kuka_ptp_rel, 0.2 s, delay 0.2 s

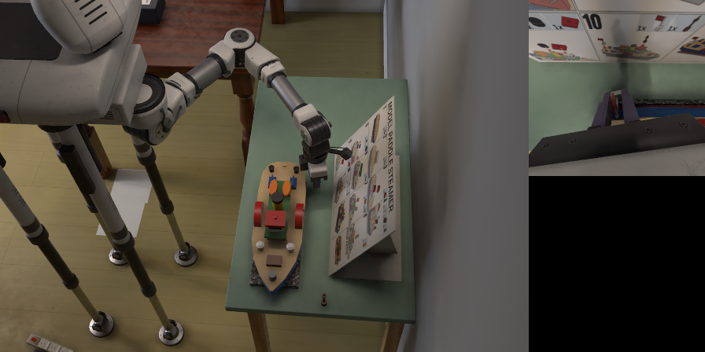R joints -62 87 96 117 95 86 111, 671 26 46, 0 0 -100, 23 -97 0, 18. Torso joints 599. Base. Camera 736 -1012 1528, -12 57 -81, 99 10 -7

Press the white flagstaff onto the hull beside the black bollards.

PTP_REL {A1 -2.06, A2 1.38, A3 -1.68, A4 0.34, A5 -1.94, A6 1.15, A7 -6.61}
GRIP(8.4)
